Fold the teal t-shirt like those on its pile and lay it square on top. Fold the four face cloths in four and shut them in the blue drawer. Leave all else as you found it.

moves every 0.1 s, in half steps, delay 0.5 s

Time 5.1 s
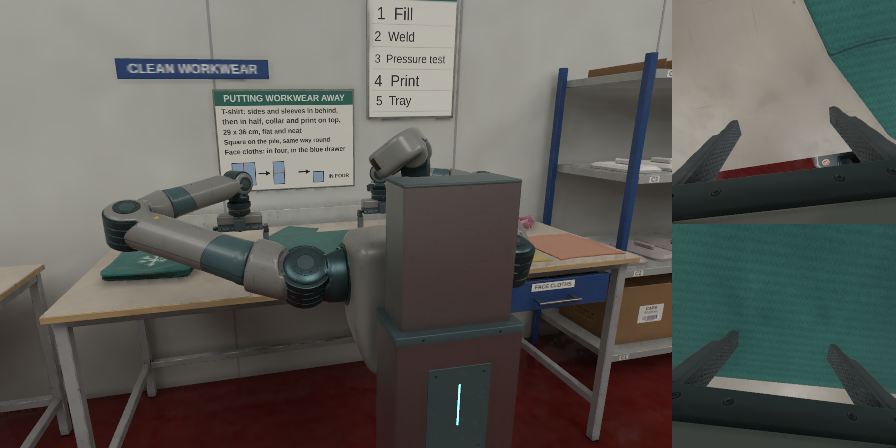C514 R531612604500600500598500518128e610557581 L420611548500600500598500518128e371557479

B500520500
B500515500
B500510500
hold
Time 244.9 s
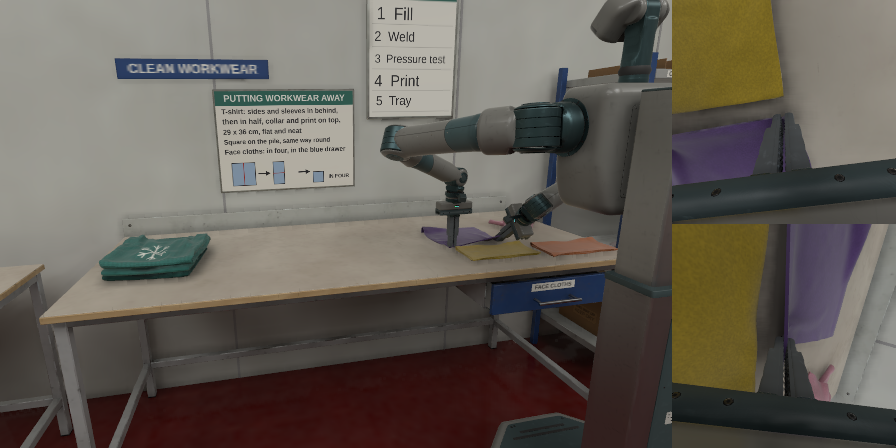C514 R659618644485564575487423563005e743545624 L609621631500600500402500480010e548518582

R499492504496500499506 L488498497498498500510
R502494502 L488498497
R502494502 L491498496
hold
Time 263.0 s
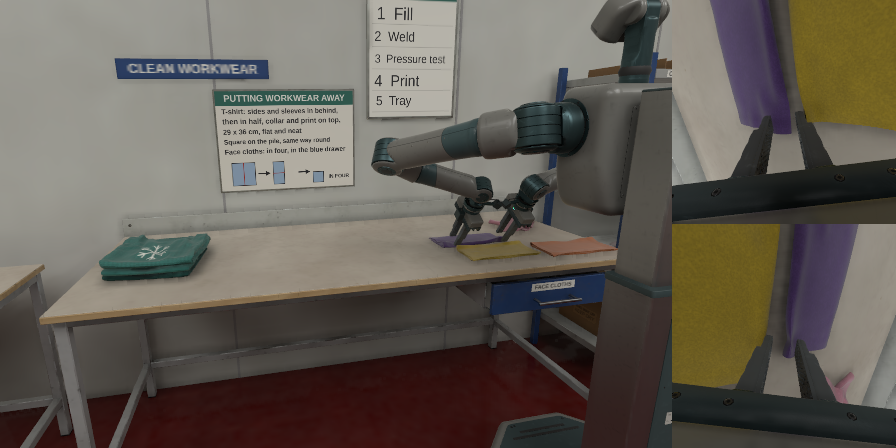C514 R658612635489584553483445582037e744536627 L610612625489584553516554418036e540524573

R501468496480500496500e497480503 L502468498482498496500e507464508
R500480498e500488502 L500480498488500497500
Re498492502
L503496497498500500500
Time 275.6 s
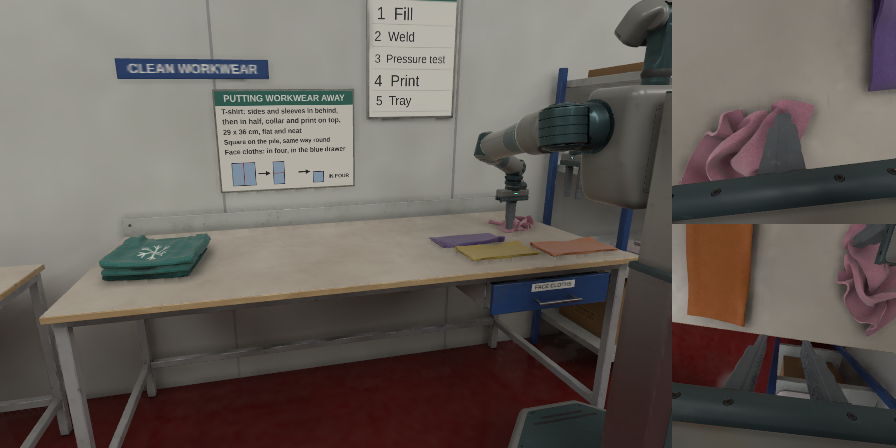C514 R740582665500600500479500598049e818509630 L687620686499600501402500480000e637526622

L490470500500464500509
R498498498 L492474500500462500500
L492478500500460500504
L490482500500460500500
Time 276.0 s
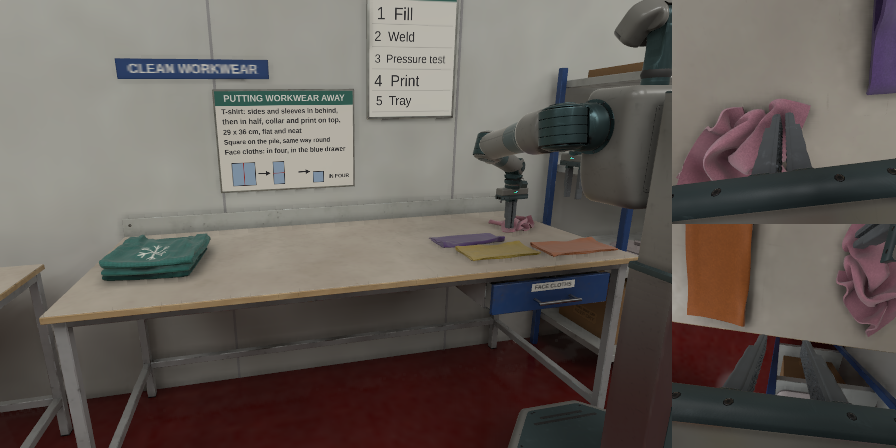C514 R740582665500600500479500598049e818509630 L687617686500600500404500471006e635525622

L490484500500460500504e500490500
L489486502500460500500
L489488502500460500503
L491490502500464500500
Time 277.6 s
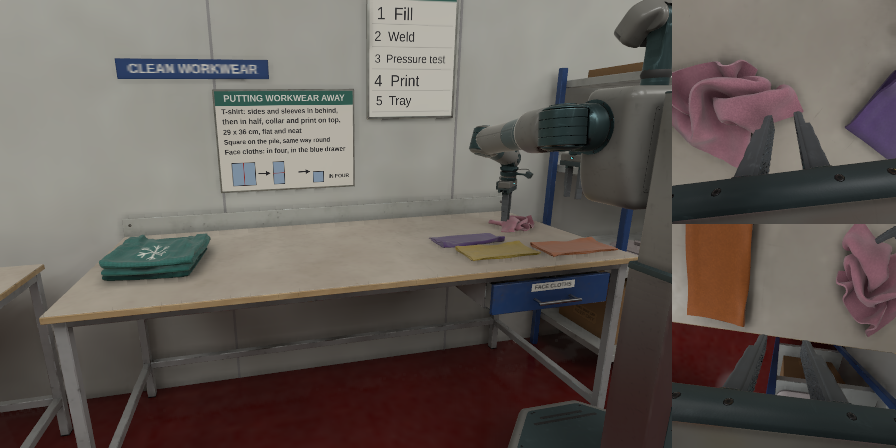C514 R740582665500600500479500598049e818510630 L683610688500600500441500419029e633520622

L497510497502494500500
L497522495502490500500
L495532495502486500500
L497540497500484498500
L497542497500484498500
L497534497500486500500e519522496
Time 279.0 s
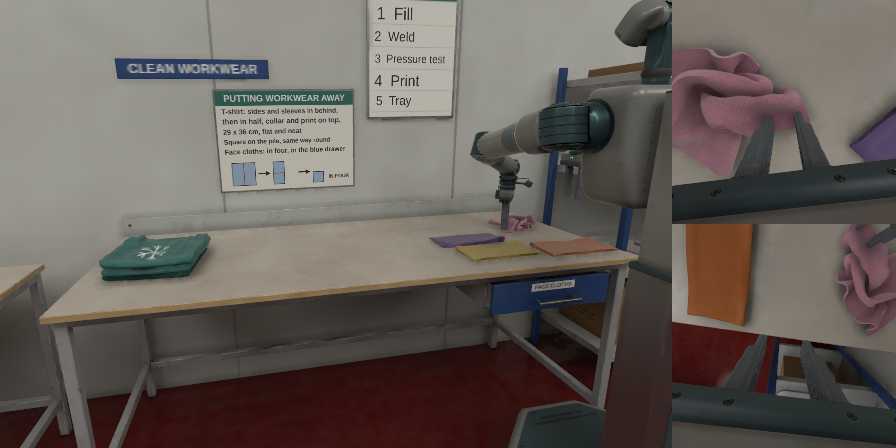C514 R740582665500600500479500598049e818509630 L683620688501600501453501412029e633526622

L497504493500500502503
hold
L497504495
hold
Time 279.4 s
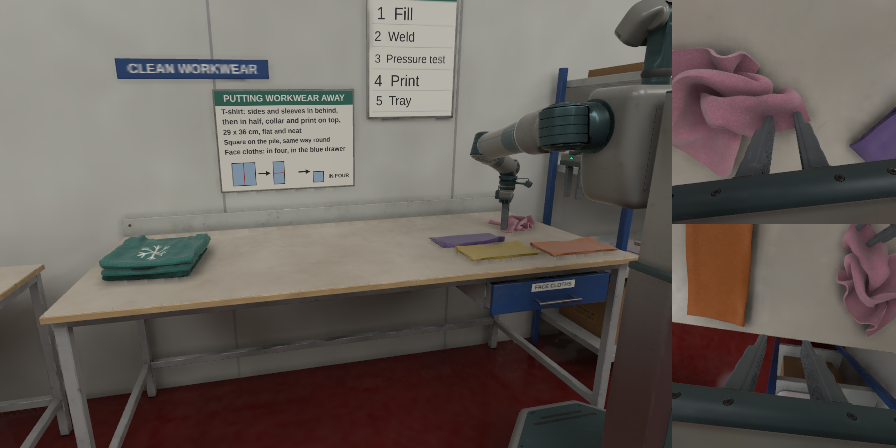C514 R740582665500600500479500598049e818509630 L683620688501600501453501412025e634526622

hold
L497504495498500500495
hold
hold
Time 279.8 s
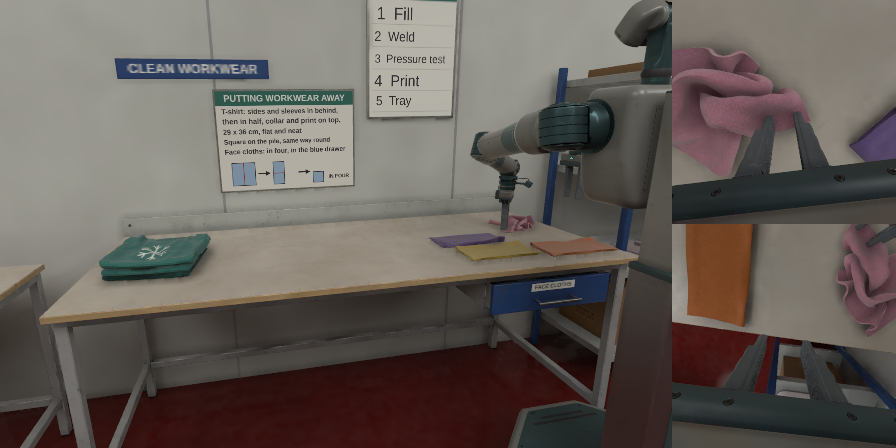C514 R740582665500600500479500598049e818509630 L683620688500600501453501412028e634526622

hold
L497504495500500502495
hold
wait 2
L497504495500500502495
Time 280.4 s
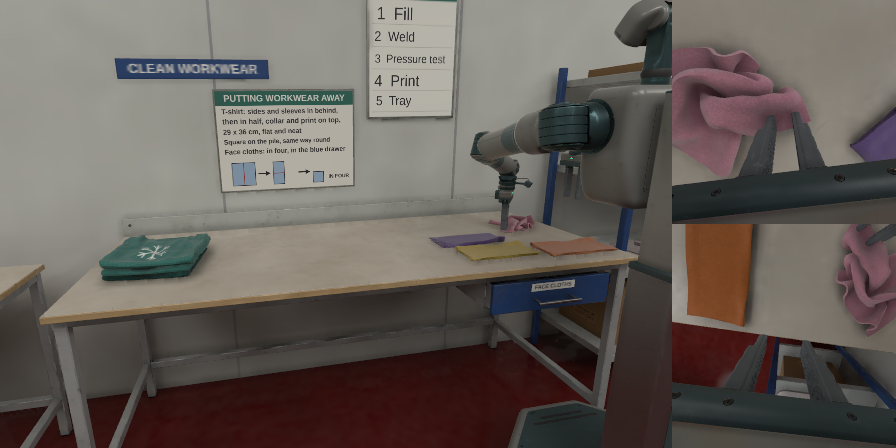C514 R740582665500600500479500598049e818509630 L683620688501600501453501412023e634526622

hold
hold
L499504494498500500500
L499504494498500500496
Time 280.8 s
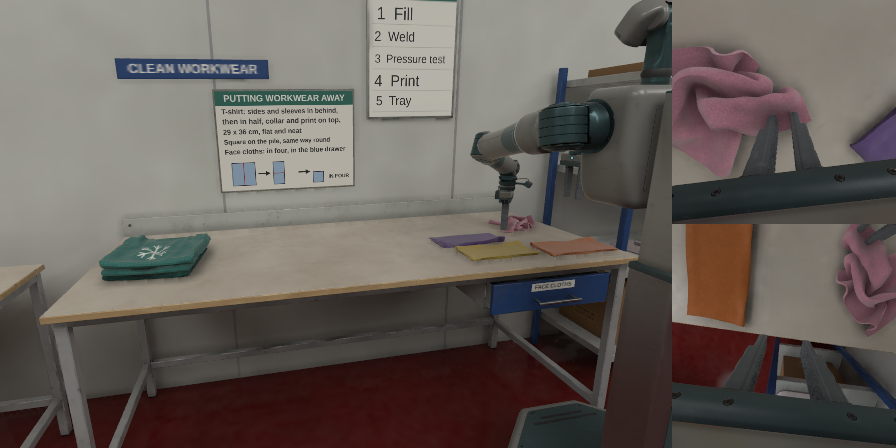C514 R740582665500600500479500598049e818509630 L683620688501600501453501412018e634526622

hold
hold
hold
L497504493500500500497
hold
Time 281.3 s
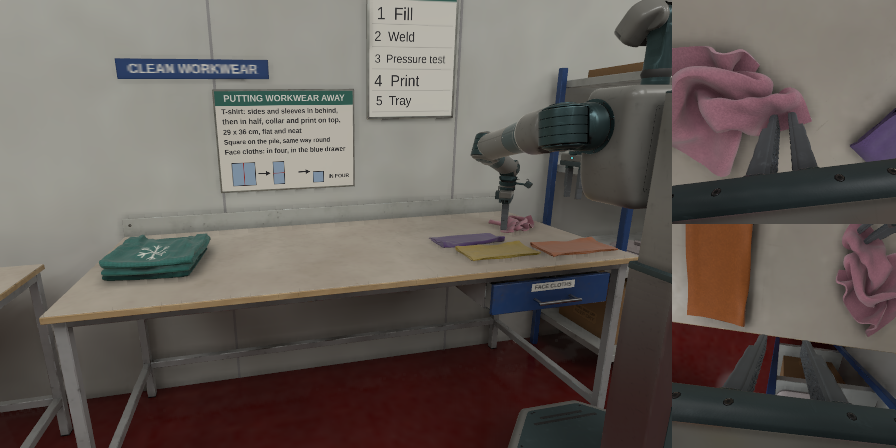C514 R740582665500600500479500598049e818509630 L683621688500600501453501412009e634526622

L497504495500500502505
hold
L499502496500502502497
L499504496
hold
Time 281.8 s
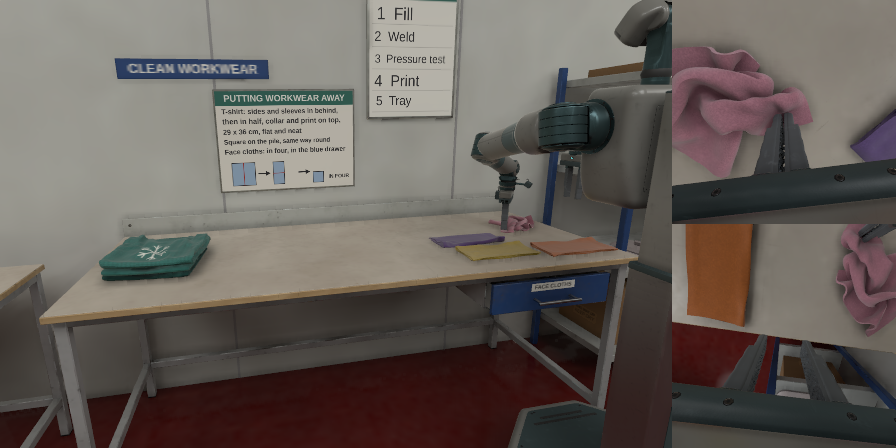C514 R740582665500600500479500598049e818509630 L683621688501600501453501412003e634526622

L497504495498500500500
hold
hold
hold
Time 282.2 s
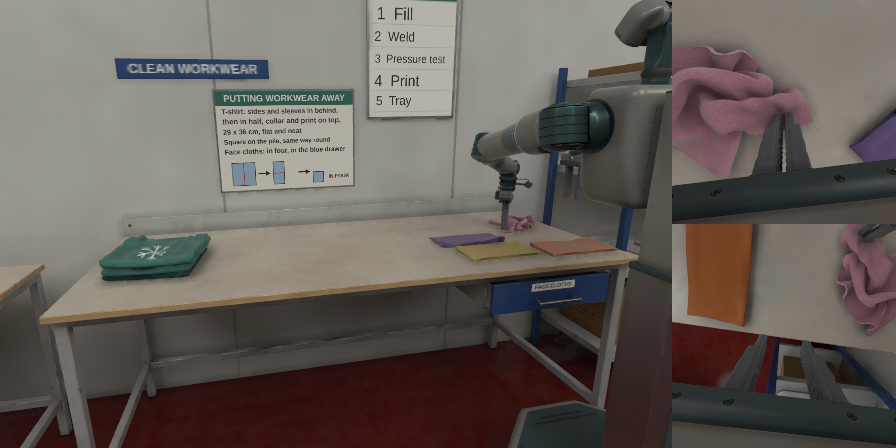C514 R740582665500600500479500598049e818509630 L683621688500600501453501412000e634526622

hold
hold
hold
hold
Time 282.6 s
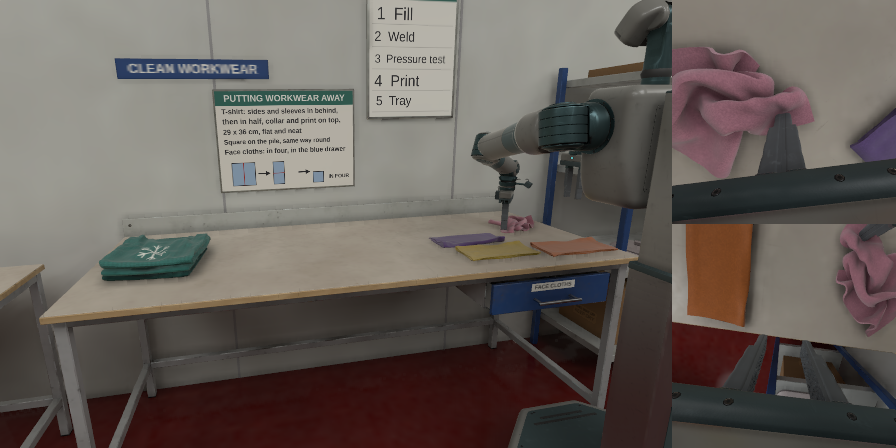C514 R740582665500600500479500598049e818509630 L683621688501600500453501412000e634527622

L493504492
L490504492
L486502489
L483502486
L479502485
L479504485
L479504485
L479502485
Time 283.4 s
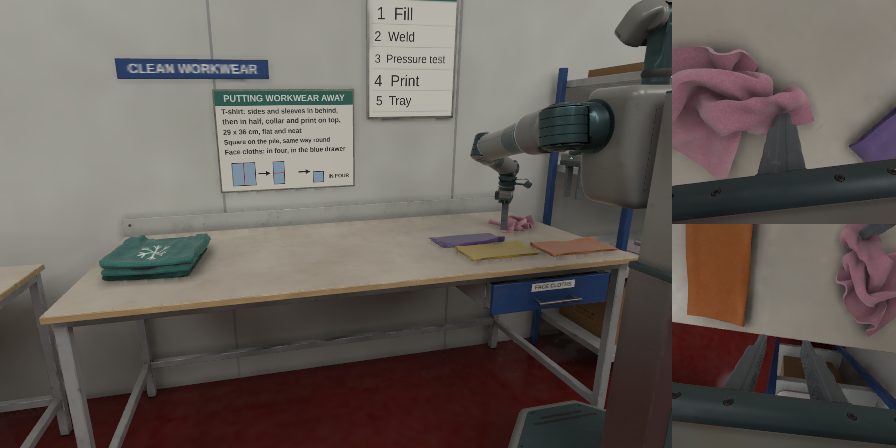C514 R740582665500600500479500598049e818509630 L682621688501600500453501412000e633526622

L479502485
L479504485
L477504485
L479504485
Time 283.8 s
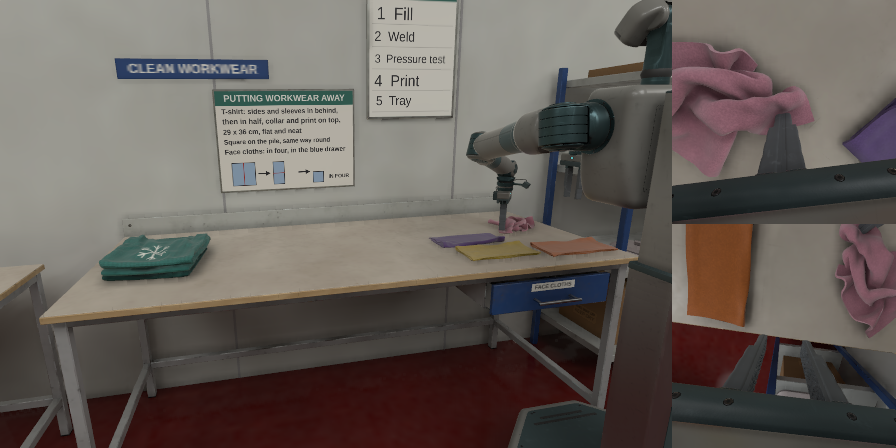C514 R740582665500600500479500598049e818509630 L679621686501600501453501412000e629526621

L481504486
L484504488
hold
hold
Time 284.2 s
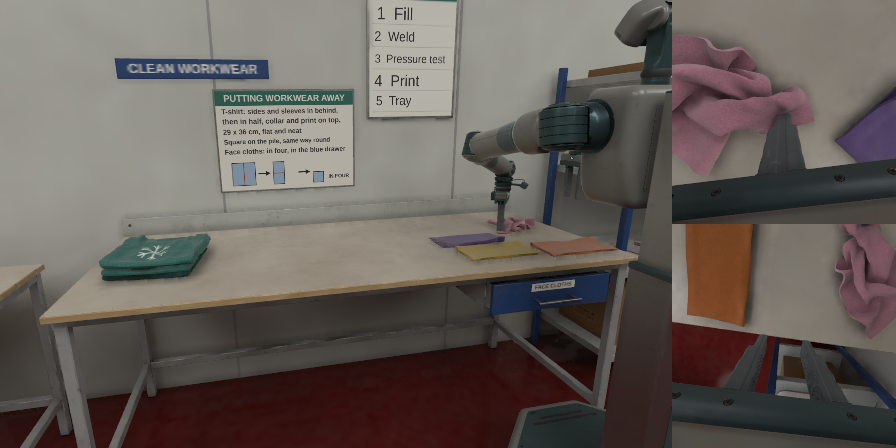C514 R740582665500600500479500598049e818509630 L676621684501600501453501412000e624525621

hold
L497502495
hold
hold
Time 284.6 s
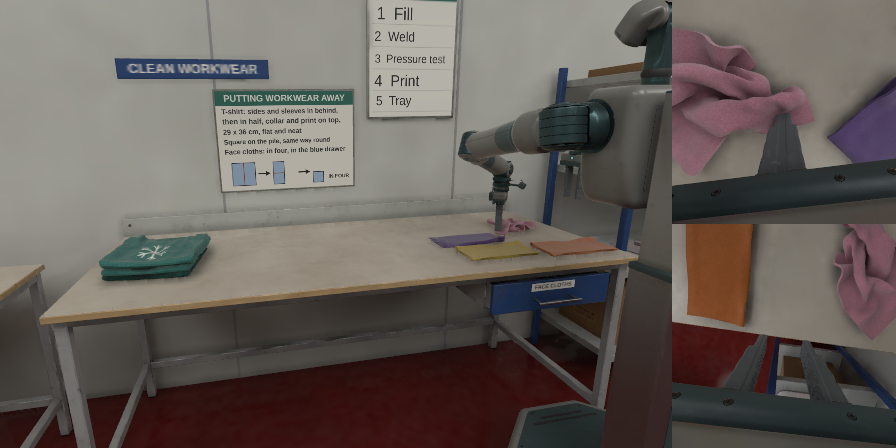C514 R740582665500600500479500598049e818509630 L674621683501600501453501412000e621525620

L497494495500496500500
L495488495500490502507
L493482492500484502500
L495478493500478502506
L496480491500470502500
L496486489500466500504
L494490489500464500500
L494492489500462500504
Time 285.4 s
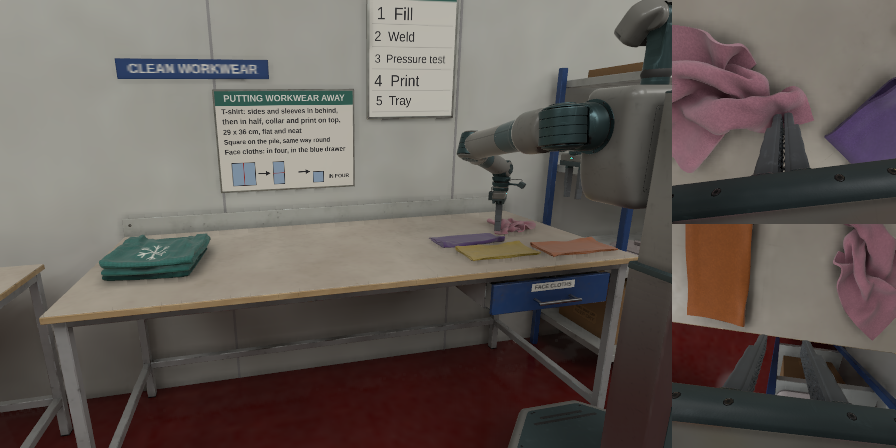C514 R740582665500600500479500598049e818509630 L673620682500600500457500410004e621524620

L497494487500462500500
L497496487500462500504e502496502
L499496487500462500500
L497496487500462500504
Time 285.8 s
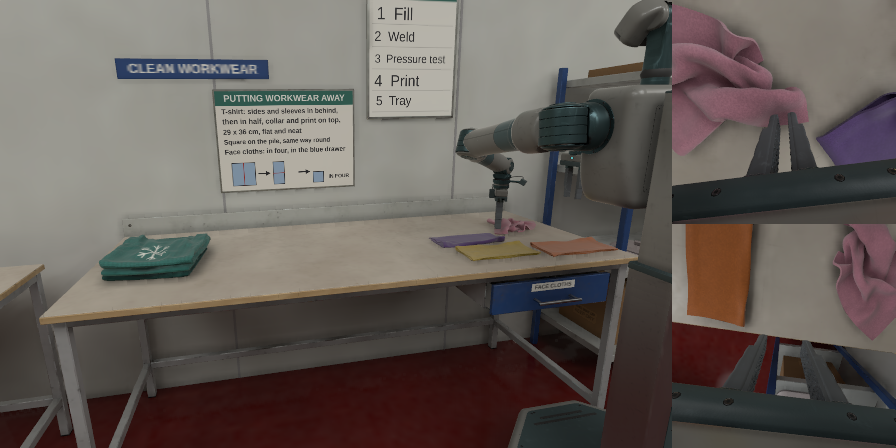C514 R740582665500600500479500598049e818509630 L673617681500600500475500403013e619523620

L497496487500462500500
L496496489500462500500
L496498489500462500500
L496500489500464500500
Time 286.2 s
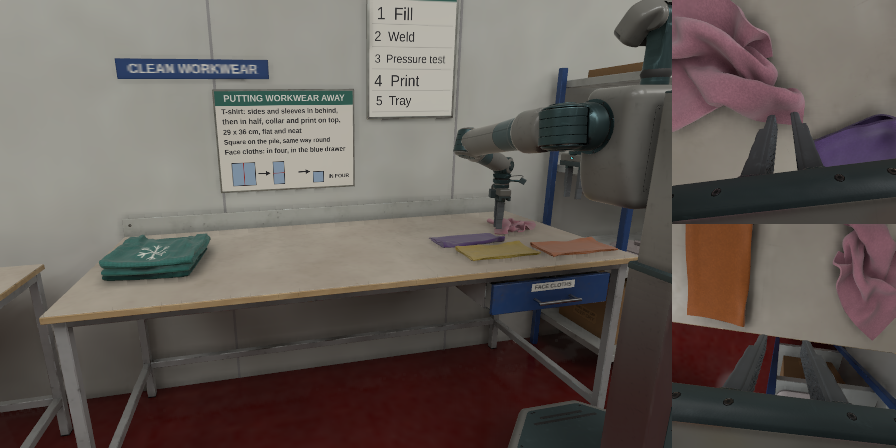C514 R740582665500600500479500598049e818509630 L672617680499600500497500400021e617521620

L496502489500466500500
L496504489500470500500
L498504491500476500500
L498504491500482500500e504502501
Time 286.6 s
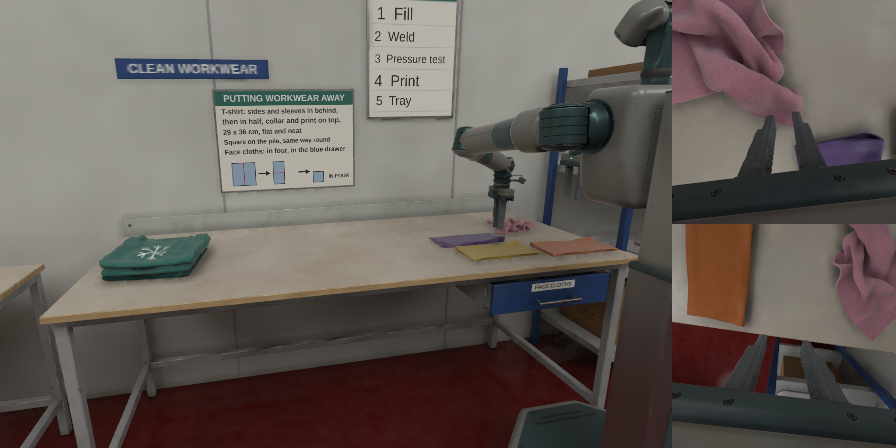C514 R740582665500600500479500598049e818509630 L672616678499600500519500402025e616521620

hold
L499500496
hold
hold
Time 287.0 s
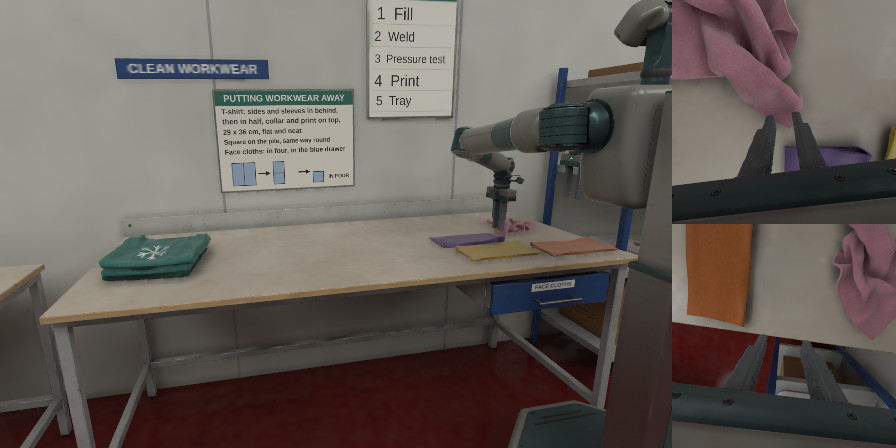C514 R740582665500600500479500598049e818509630 L671617677499600500537500407025e615522619

L498502498500500498500
L498506498
L498512500500498498500
L500516500
L500516498
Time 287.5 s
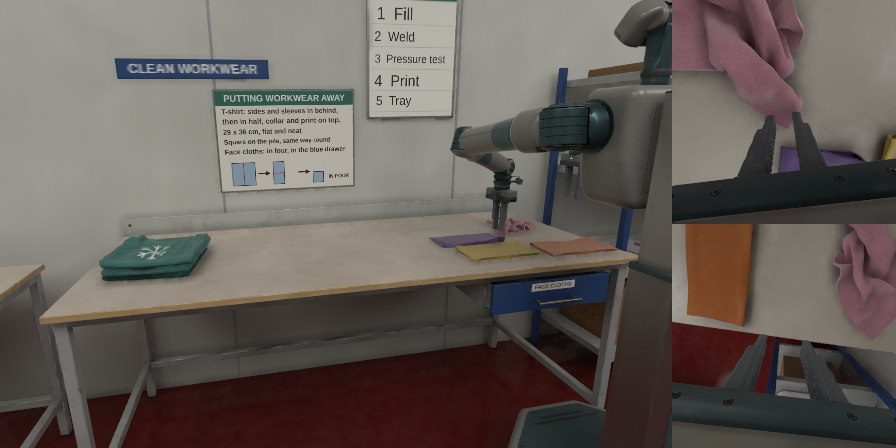C514 R740582665500600500479500598049e818509630 L671618676499600500541500409025e615521619

L500512498
L498506498
hold
hold
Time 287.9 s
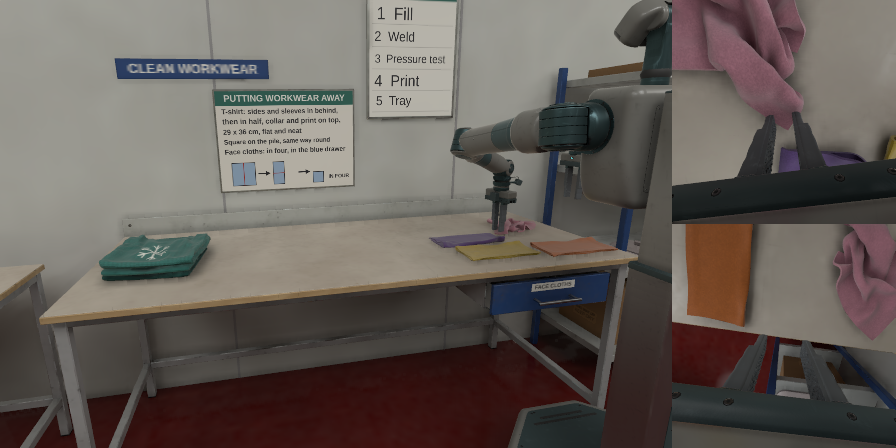C514 R740582665500600500479500598049e818509630 L671620677500600500542500409025e615523619

hold
L498502498
hold
L498504498
hold
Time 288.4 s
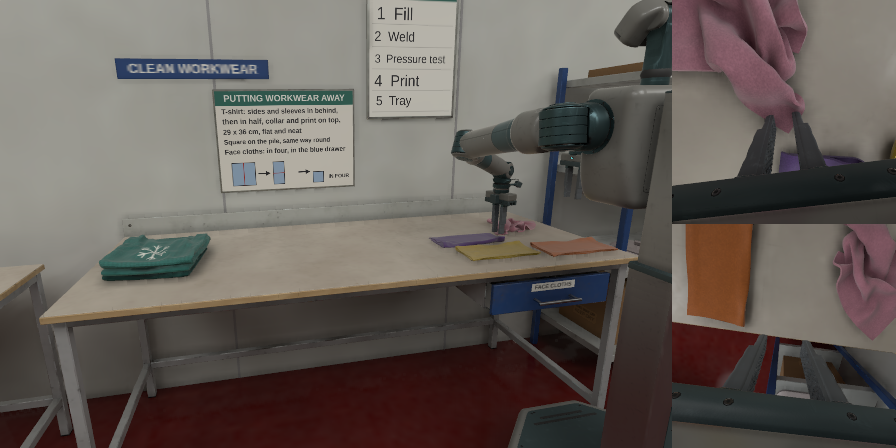C514 R740582665500600500479500598049e818509630 L672621677500600500542500409025e616524619

hold
L498502498
hold
L498504498500500500496
hold
L498502498
hold
L498504498500500500495
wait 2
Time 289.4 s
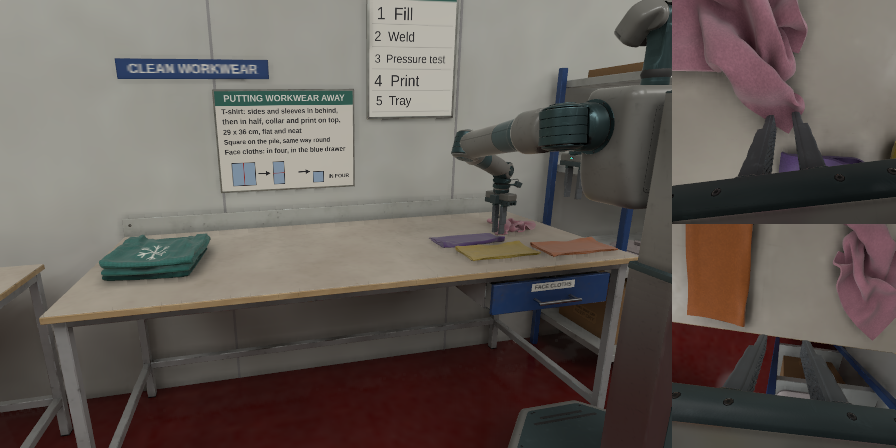C514 R740582665500600500479500598049e818510630 L672621677500600500542500409021e616524619

L499502496
L499502496500500500495
L499504496
hold
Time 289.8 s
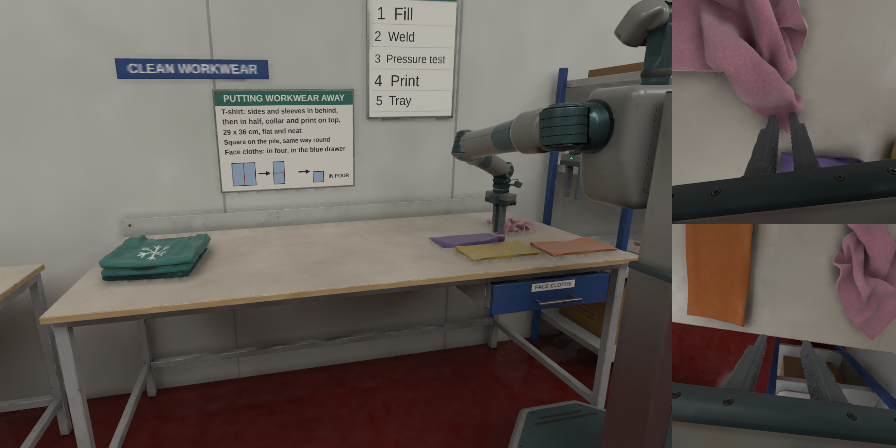C514 R740582665500600500479500598049e818510630 L672621677500600500542500409016e616524619

hold
L498502498500500500497
hold
L498504498
hold
L498504498500500500497
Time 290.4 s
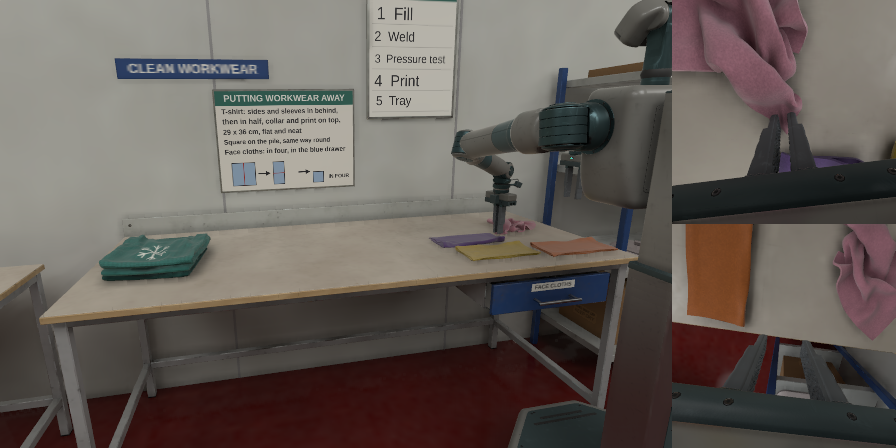C514 R740582665500600500479500598049e818509630 L672621677500600500542500409012e616524619

hold
hold
hold
hold
hold
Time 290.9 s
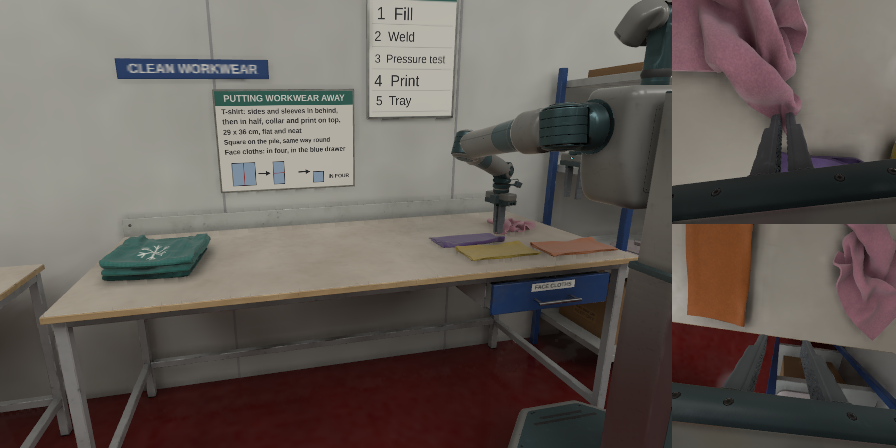C514 R740582665500600500479500598049e818509630 L672621677500600500542500409005e616524619

hold
hold
L498502498
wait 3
R497498497502502502500 L500490498
R495496495501504506500 L504474501
R493496494501504513500 L509450506
R491494492502506517497 L512428509
R488494489502508521500 L512408511
R484492488503508525500 L510394510e510438508
R482492488502510527500 L507388508
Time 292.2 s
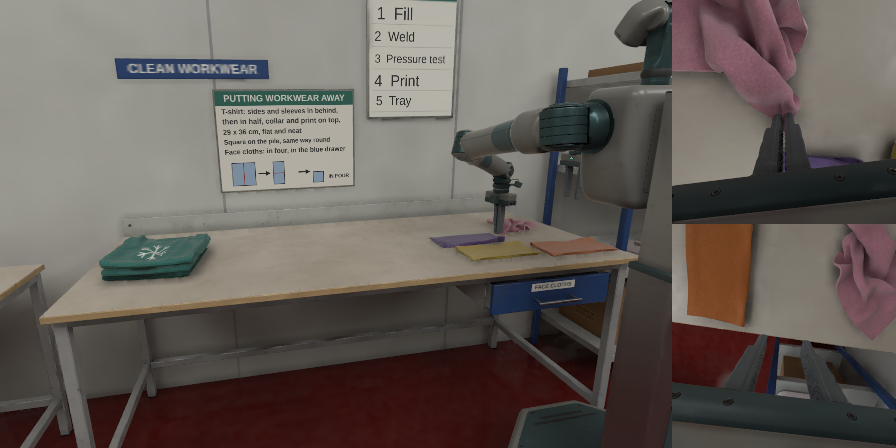C514 R740582665499600500480500598049e818510629 L672621677500600500542500409004e616524619

R480492488500508527500 L503384503
R478492487500508527500 L498384500
R476492487500508527500 L494382499
R474492486500508527500 L492380498e495436495
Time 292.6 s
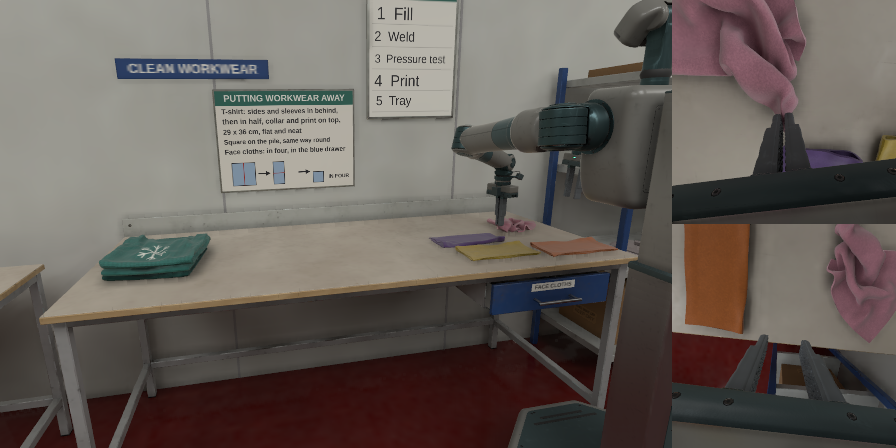C514 R739582664489599501484497599046e823511625 L674609679500600500542500409004e616516620

R474490486500508527500 L491380496e495434493
R472490488498506526500 L488380497e501434494
R470490487498506526500 L486382497e500438492
R468492489500506527500 L484386497e502444492
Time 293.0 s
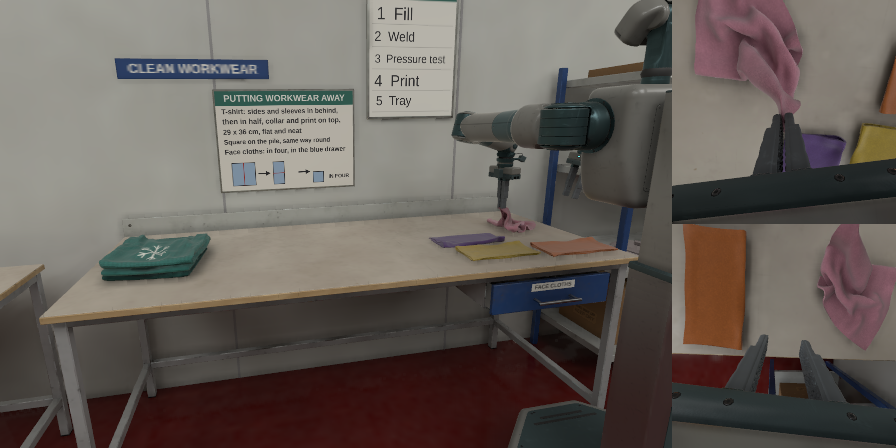C514 R736581662474597503489494599046e829514621 L674590680500600500542500409004e614504620

R465492490500508527500 L482388496e500446490
R463492492500508531500 L481390492e499446487
R459490493497508534500 L478390487e495444485
R455490492498506538500 L471392482e488444481
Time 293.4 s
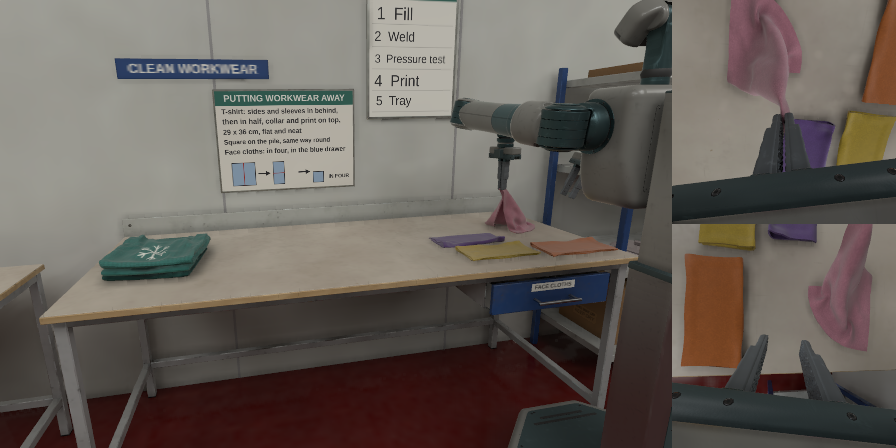C514 R731579660460591504495493600046e834516616 L673570680500600500542500409004e613493619

R450490493497508540500 L465394474
R446488492497508540500 L458400468
R442488494495508540500 L455406464
R436488492498506538500 L447420462
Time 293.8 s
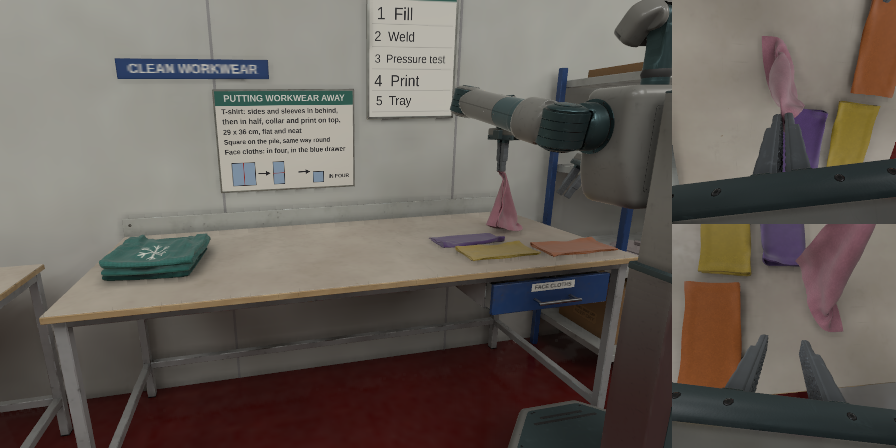C514 R725578659446584506500493600046e837519613 L670551680500600500542500409004e611482616

R431488495498506538500 L443432461
R427490496498506536500 L439446460e454472467
R429490499497504532500 L437458462
R439492499498504526500e475540513 L446468468
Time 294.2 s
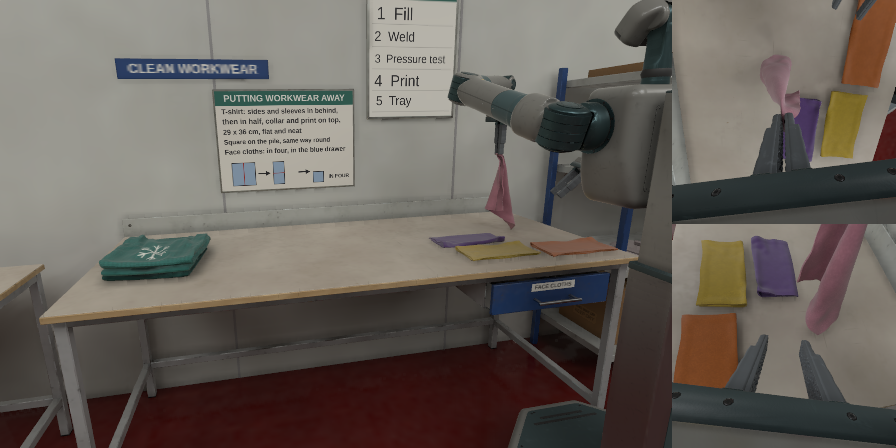C514 R717577659428569508506495600046e838525610 L665533676500600500542500409004e606473612

R453494498500502520500e479530512 L456480474
R472496498e486518507 L473488482
hold
hold
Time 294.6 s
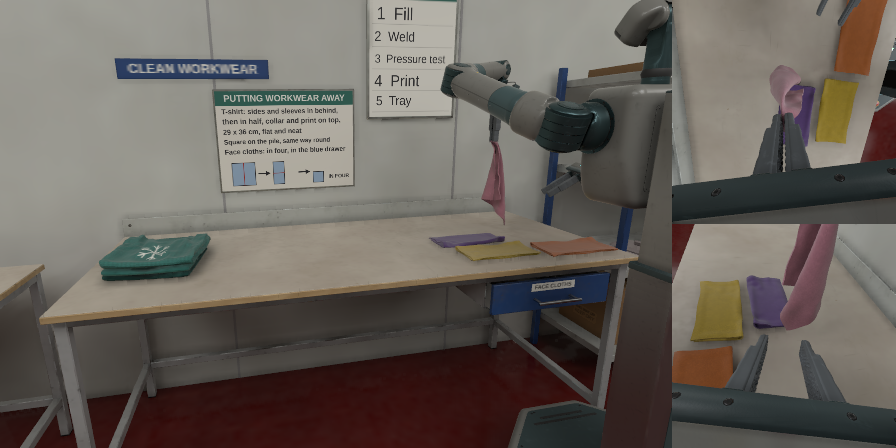C514 R706575658415552509510499599046e836532610 L655522670500600500542500409004e597468606

hold
R498498498
hold
hold
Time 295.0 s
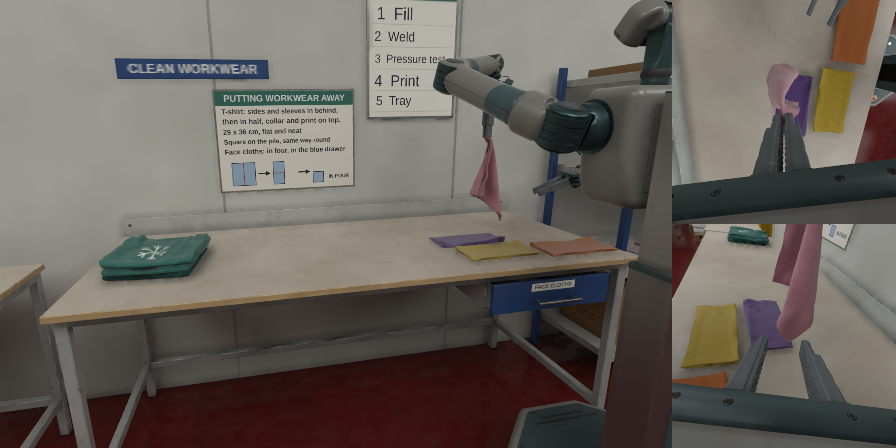C514 R698575659410543510511500599046e833536612 L648519666500600500542500409004e593467603

hold
hold
hold
hold
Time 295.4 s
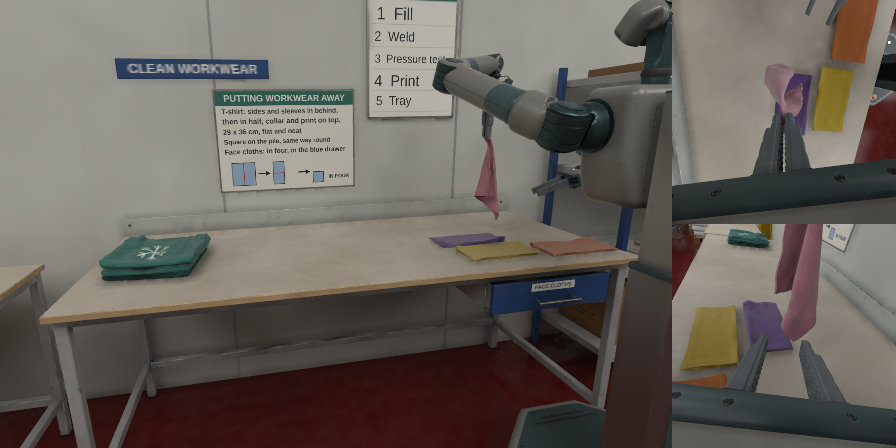C514 R698575659410543510511500599046e833536612 L648519666500600500542500409004e593467603

hold
hold
hold
hold
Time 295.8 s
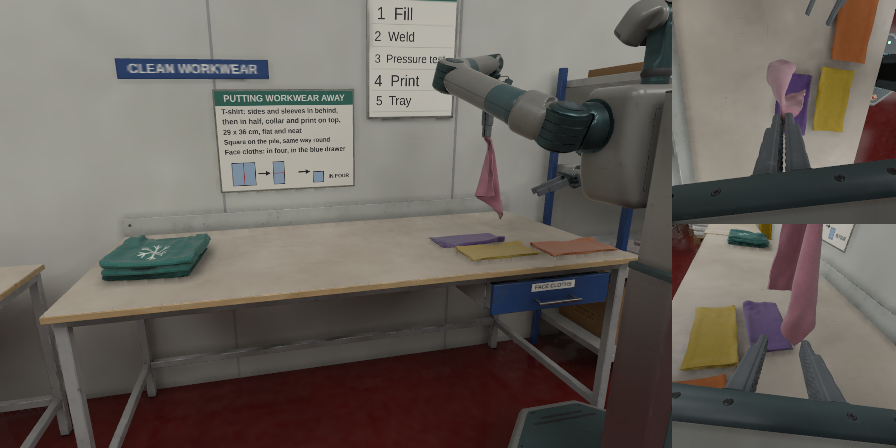C514 R698575659410543510511500599046e833536612 L648519666500600500542500409004e593467603

hold
hold
hold
hold
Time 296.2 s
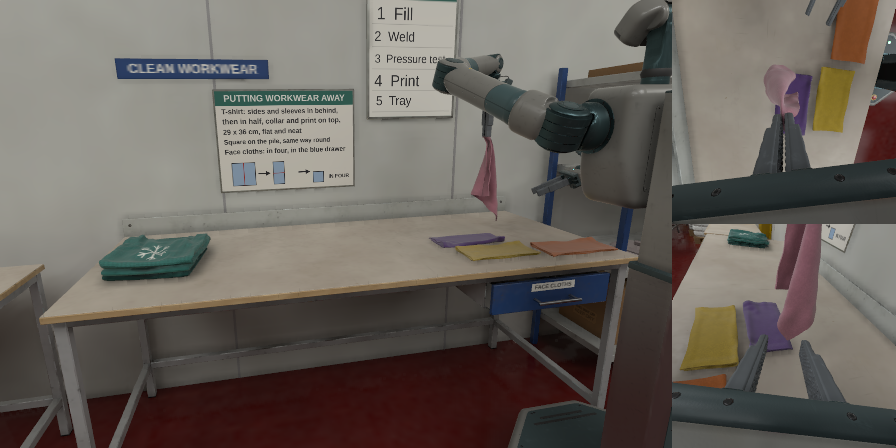C514 R698575659410543510511500599046e833536612 L648519666500600500542500409004e593467603

hold
hold
hold
hold
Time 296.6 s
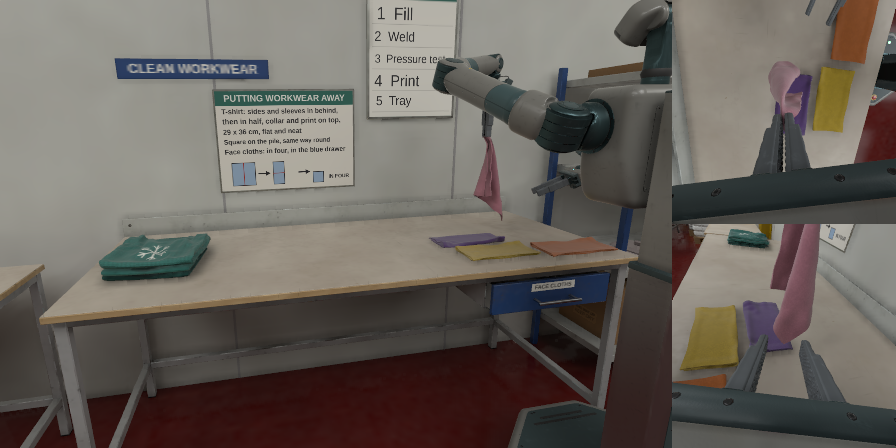C514 R698575659410543510511500599046e833536612 L648519666500600500542500409004e593467603

hold
hold
hold
hold
